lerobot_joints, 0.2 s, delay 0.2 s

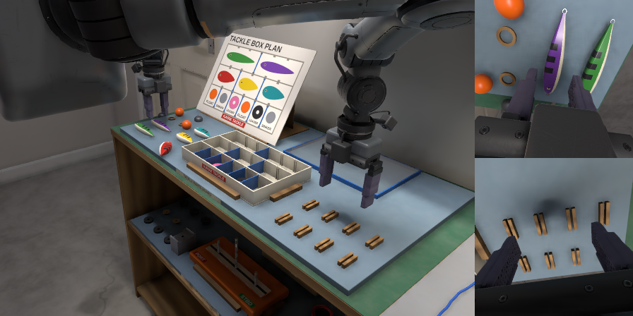R joints 103 50 -124 108 -65 1 -35, 447 -297 97, 0 0 -100, 1 -100 0, 93. L joints 82 72 -102 106 -73 -7 34, 403 417 66, 0 0 -100, -100 0 0, 44. Torso joints 562. Base. Camera -153 -692 510, 56 70 -45, 78 -62 1
{"right_j1.pos": 103.4, "right_j2.pos": 50.5, "right_j3.pos": -123.8, "right_j4.pos": 108.4, "right_j5.pos": -65.1, "right_j6.pos": 1.0, "right_j7.pos": -34.8, "right_grip.pos": 98, "left_j1.pos": 82.4, "left_j2.pos": 71.6, "left_j3.pos": -101.6, "left_j4.pos": 106.2, "left_j5.pos": -72.6, "left_j6.pos": -7.4, "left_j7.pos": 33.8, "left_grip.pos": 46, "t1.pos": 562.0, "forward.pos": 0.0, "left.pos": 0.0, "turn_left.pos": 0.0}

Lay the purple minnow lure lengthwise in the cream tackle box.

{"right_j1.pos": 103.4, "right_j2.pos": 50.5, "right_j3.pos": -123.8, "right_j4.pos": 108.4, "right_j5.pos": -65.1, "right_j6.pos": 1.0, "right_j7.pos": -34.8, "right_grip.pos": 98, "left_j1.pos": 82.1, "left_j2.pos": 71.6, "left_j3.pos": -101.7, "left_j4.pos": 106.1, "left_j5.pos": -72.3, "left_j6.pos": -7.6, "left_j7.pos": 33.7, "left_grip.pos": 46, "t1.pos": 562.0, "forward.pos": 0.0, "left.pos": 0.0, "turn_left.pos": 0.0}
